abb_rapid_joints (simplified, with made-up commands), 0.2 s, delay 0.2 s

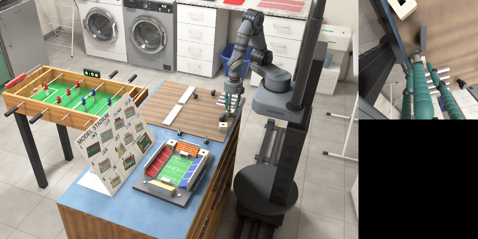R joints 38 -104 21 143 -4 19 -59, 277 120 42, 0 0 -100, 87 50 0, 50. Torso joints 756. Base. Camera -78 1717 1173, 31 -74 -60, -92 -39 1
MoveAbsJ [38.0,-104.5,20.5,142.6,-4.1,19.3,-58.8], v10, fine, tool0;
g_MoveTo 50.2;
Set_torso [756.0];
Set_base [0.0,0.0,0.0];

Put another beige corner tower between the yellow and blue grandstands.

g_MoveTo 39.8;
